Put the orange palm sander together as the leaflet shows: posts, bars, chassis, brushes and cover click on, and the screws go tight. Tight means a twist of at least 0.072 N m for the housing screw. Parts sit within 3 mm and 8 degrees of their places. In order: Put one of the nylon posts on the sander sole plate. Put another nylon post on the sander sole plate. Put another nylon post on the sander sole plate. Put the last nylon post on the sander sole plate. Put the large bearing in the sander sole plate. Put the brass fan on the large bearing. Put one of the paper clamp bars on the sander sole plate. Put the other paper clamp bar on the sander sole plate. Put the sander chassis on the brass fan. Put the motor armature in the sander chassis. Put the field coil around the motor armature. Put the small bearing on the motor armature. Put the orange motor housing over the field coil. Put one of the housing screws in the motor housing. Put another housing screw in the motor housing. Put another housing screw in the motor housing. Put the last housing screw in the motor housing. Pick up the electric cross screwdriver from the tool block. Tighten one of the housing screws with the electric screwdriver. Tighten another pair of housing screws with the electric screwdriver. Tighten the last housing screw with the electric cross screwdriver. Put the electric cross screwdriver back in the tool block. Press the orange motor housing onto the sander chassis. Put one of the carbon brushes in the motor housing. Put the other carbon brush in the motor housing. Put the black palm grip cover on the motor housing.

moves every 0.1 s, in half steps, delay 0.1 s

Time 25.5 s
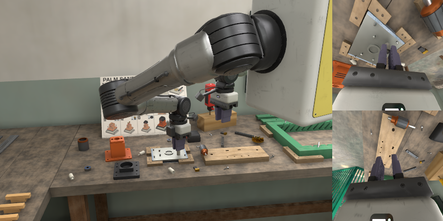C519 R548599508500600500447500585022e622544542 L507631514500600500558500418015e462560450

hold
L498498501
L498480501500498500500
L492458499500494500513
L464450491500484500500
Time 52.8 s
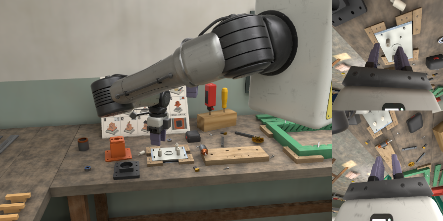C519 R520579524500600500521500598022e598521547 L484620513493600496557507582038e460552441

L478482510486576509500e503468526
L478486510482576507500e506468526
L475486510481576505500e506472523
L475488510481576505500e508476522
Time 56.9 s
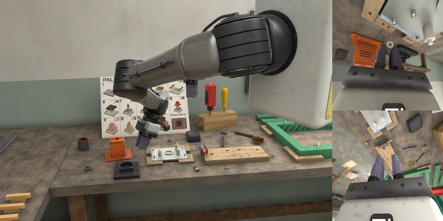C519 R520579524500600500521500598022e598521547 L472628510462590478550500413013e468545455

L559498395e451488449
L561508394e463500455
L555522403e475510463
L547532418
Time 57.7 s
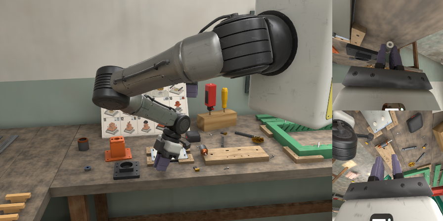C519 R520579524500600500521500598022e598521547 L487637484463590478551500414013e460550443

L500510500
L500506500
hold
hold
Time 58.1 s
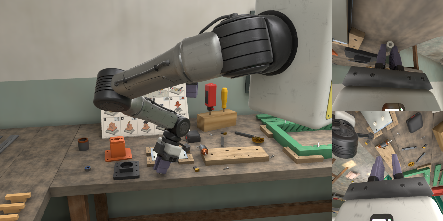C519 R520579524500600500521500598022e598521547 L487638484463590478551500414013e460551443

L500500500500500500511
hold
hold
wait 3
L500498500
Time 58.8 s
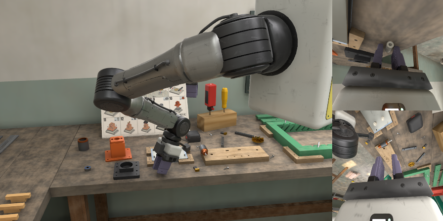C519 R520579524500600500521500598022e598521547 L487638484463590478551500414024e460551443

L500480500
L498460501
L490440500503500495500
R499502498500498500500 L477428498507500487500
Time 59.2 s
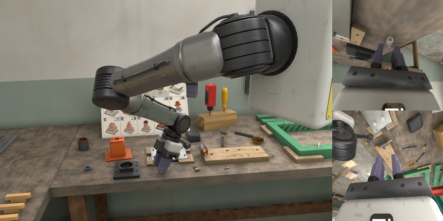C519 R521579524500600500521500598022e598521547 L487631484464591479551500414024e457546441

R489516486500494500500 L447434494511500478500e445444436
R476534471500490500506 L420448493514500473500
R457550447500482500500 L402464490517500471500
R444558427500472500500 L397478488519500469500
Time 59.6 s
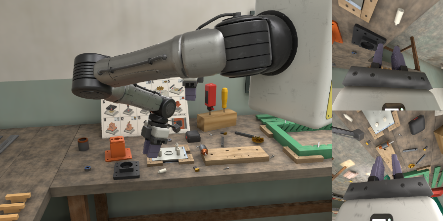C519 R517584520500600500515500599022e591525544 L474619483479597487551500414024e446536424

R436562415500462500500 L399482490516500472500
R435564414500456500500e417534446 L407482493512500477500
R437568420500454500500 L432484496509500485500
R441578424501454502500 L458486496506500492500
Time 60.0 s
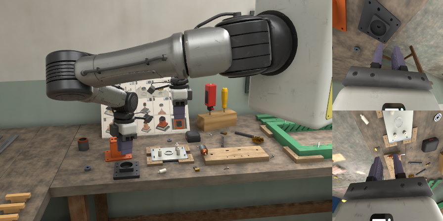C519 R502600500501600500481500598028e574534533 L452615481499600498551499414024e441533409

R453592435501458502500 L480492498
R465606451500462500500
R478612469500470500500 L500502500500500500500
R487608484500478503500e482558453
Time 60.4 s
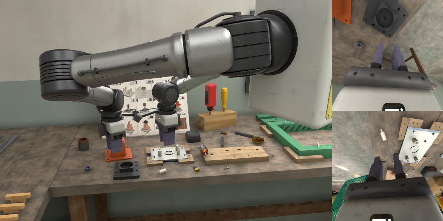C519 R493621488501600500455500589028e564548519 L450614480500600500551500414024e441533407

R495586494500486503500 L502500499
R498556501
R501526504
R501508502
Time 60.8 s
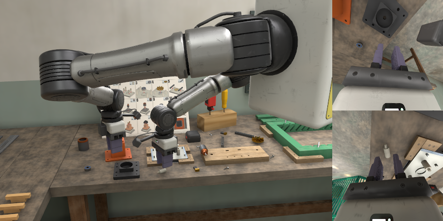C519 R493635487500600500449500586028e563555513 L450614480500600500551500414024e441532407

hold
hold
R503512500
R504522502499502498500
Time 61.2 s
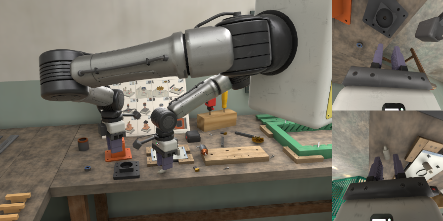C519 R493636488500600500449500586028e563555513 L450614480500600500551500414024e441532407

R503524500
R502518499500502500500
R500512500
R500508500500500500472
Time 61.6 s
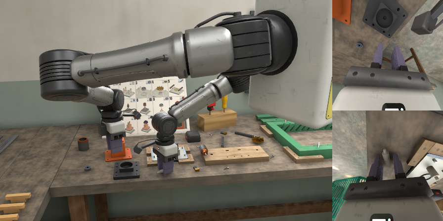C519 R493640488500600500451500587028e563558511 L450614480500600500551500414024e441532407

hold
hold
hold
hold
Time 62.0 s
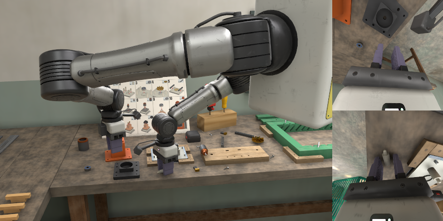C519 R493640487500600499450501587020e563558511 L450614480500600500551500414024e441532407

hold
hold
hold
R500496500 L503498503502500499493
R500474500500500503500 L521490514502502493500
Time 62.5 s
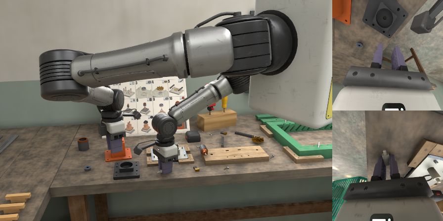C519 R493640487500600499450501587013e563558511 L450614480500600500551500414024e441532407

R501448504499502508500 L548478528503506485500
R510418518495510525500e543454576 L578458548507510474500e501492527
R521400532486516543500e581450607 L600444560513516461500e505494532
R537406552479520556500 L611436567516518451500e508506532
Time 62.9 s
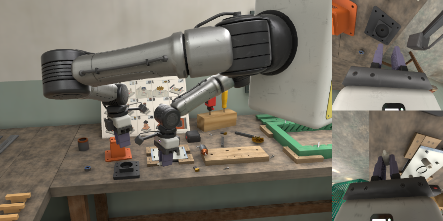C519 R494627490487599497455496589013e572550526 L462607487515599504546497411017e442532412

R551424566475522564500 L615434566520520445500e511518532
R561438574474522563500 L617438565523520443500e514526533
R561446574473518555500 L616448563523518445500
R546454560480512542500 L601474552520514458500
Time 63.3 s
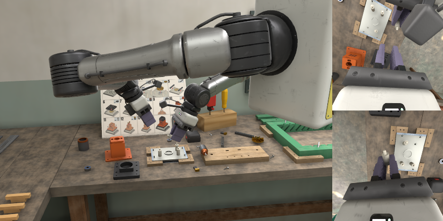C519 R505611504444582486471497596013e607551544 L487594502553584513530496405017e445537420

R532466539489506524500 L581504537514508470500
R513484516 L558522520509504482500
R502496506 L534528511
R498500501498500501500 L518520503e506506511
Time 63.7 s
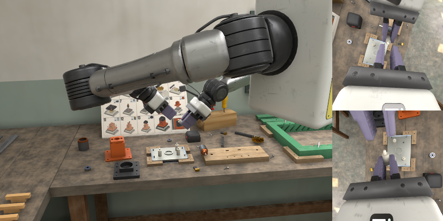C519 R511605511432571483475500597013e617551546 L503594509569570517524500403017e449546425

L510510502
hold
hold
hold
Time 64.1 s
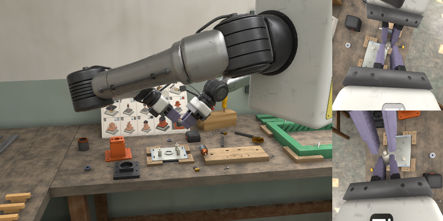C519 R511605511431571482475500597013e617551546 L505597510569571517524500403017e449545426

hold
hold
L499500498
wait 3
L508508501
L517516502
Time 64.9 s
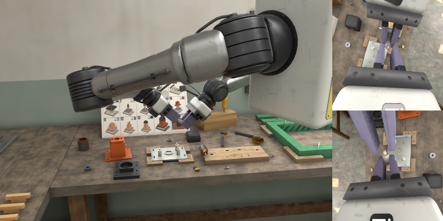C519 R511605511431571482475500597013e617551546 L505597510569571517524500403017e449546426

L514514501
L506508501498500501483
L500502500
L500500500500500500500
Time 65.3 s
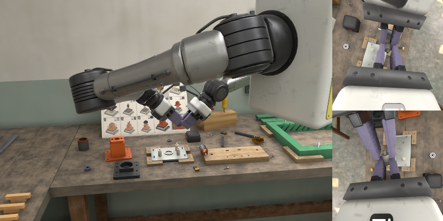C519 R511605511431571482475500597013e617551546 L507599510568571517524500403017e450547427

hold
hold
hold
hold
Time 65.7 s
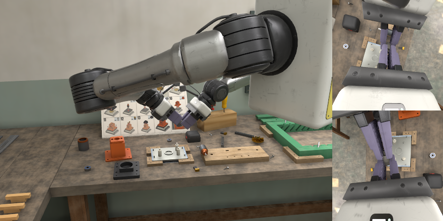C519 R511605511431571482475500597013e617551546 L507599510569571517524500403005e450547427

hold
R500500500500500500510
R500500500500500500509
hold
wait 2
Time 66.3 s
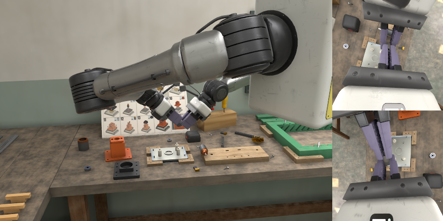C519 R511605511431571482475500597022e617551546 L507599510569571517524500403004e450547427

hold
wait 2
R517494505502500499500 L485484497
R533486509502500493500 L469474497498500507500
R534474519505502478500 L455492511492498525500
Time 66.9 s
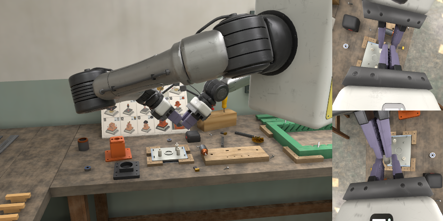C519 R514603512433572483475500597022e620549547 L504596509567572516524500403004e449545426

R525460524511500460500 L446520529486494543500
R517446530514500445500 L441552545481492559500e524456574
R512436531514500435500 L442580549479490569500e543466597
R512432531515500433500 L453600543480490570500
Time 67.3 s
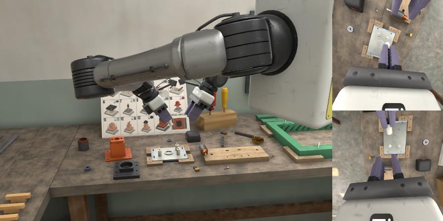C519 R518594517458590490476500597022e610530550 L493604516539592509529497404004e454537440

R510430528516500438500 L466608531483490565500
R508440522511500453500 L480590514491494543500
R505456516506500469500 L493560503496498521500
R502476509503500485500 L497534500
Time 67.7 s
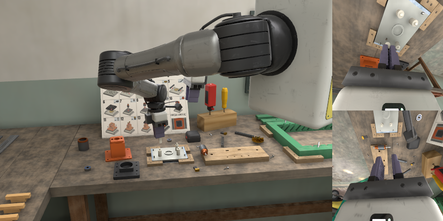C519 R520581523496600499476500597022e598516547 L487624521502600500535500406004e464541452

L500516500
hold
hold
hold
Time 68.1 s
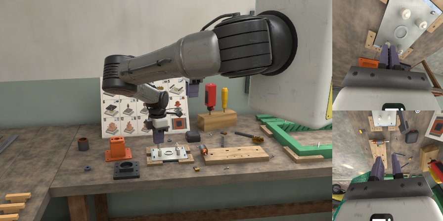C519 R520579524500600500476500597022e597516547 L486627521500600500535500406004e464542453

L500502500
L500506500
L500508500
L500506500
L500506500
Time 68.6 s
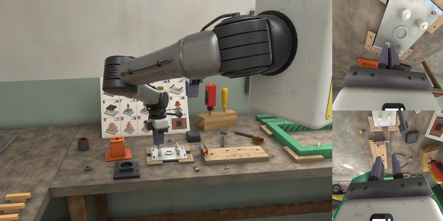C519 R520579524500600500476500597022e597516547 L486628521500600500535500406004e465543453

L500508500
L500510500
L502514499498500501500
L502520496e508506506
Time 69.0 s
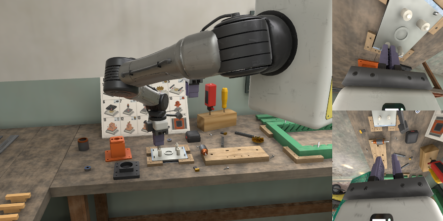C519 R520579524500600500476500597022e597516547 L486630521500600500535500406004e466545453

L502526490497500500500
L503536487
L505544483497500500500
L503546482
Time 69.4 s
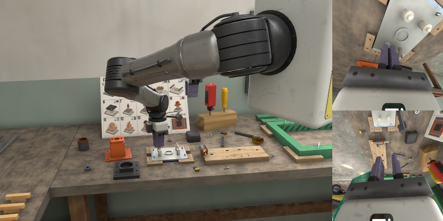C519 R520579524500600500476500597022e597516547 L486631522500600499535499406005e466545453

L505542483
L502524490498500501500
L502506496500500500500
L500502497500500500500
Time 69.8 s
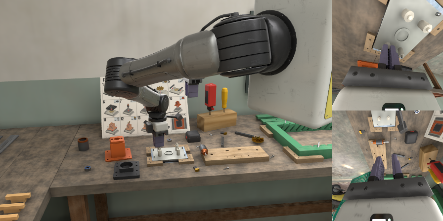C519 R520579524500600500476500597022e597516547 L486631522500600500535500406004e466545453

L502502499
hold
hold
L500502497500500500511
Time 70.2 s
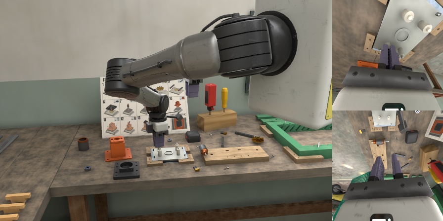C519 R520579524500600500476500597022e597516547 L486631522500600500535500406004e466545453

hold
hold
hold
hold
hold
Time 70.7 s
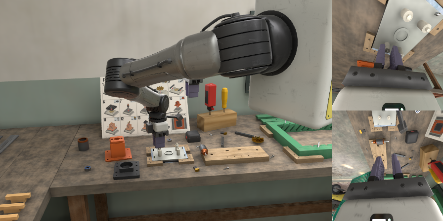C519 R520579524500600500476500597022e597516547 L487631521500600500535500406015e466545453

R504502502 L500498500
R521512506500502500500 L498478501
R541524513500508500540 L494454499500498500525
R570534520500516500540e562508519 L468436490500494500500e467454478
R594540527500522500540e586508520 L439432475500492500500e454448463
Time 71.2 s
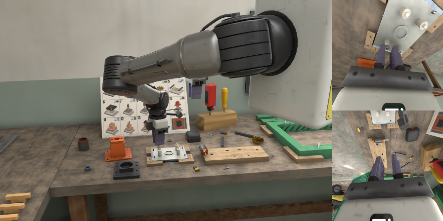C519 R527582526500600500480500598022e605517550 L486624521500600500536500407016e462539451

R608540531500528500540e603512519 L409446464500490500500e449458446
R615538533499530498538e611514510 L391466455500488500500e451474439
R616534535499534498500e613512509 L381482452499486498500e458486436
R615534533500536500500 L381492452499486498500e466494442
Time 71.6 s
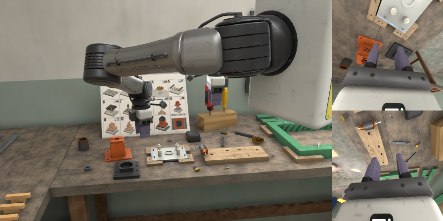C519 R550591533500600500501500600050e629520553 L465614512500600500543500410040e452532438

R615538533500538500500 L378506452500486500500e473502445
R613542532499538498500 L380516451501486502500e479508455
R608550531500538500500 L383528451500486500500e488518466
R602562530502538499500 L387538456500486500500e496528480
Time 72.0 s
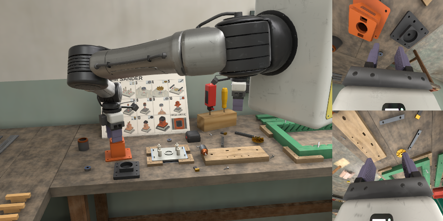C519 R577601541499600500533501595066e653523550 L436617501501600500554500416040e447534428

R590578528502536499500 L403560460500488500500
R575592522499532498500 L425574471501490502500
R551602515500526500500 L458570483500494503500
R532602510500520500500 L486552496
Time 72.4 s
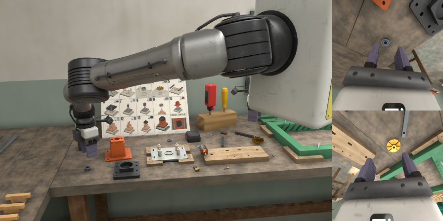C519 R594620546500600500554500584066e663531545 L419630493501600500560500420040e450544429

R513582503500512500500e482538500 L498530501
R503554500e481522502
R498526501
hold
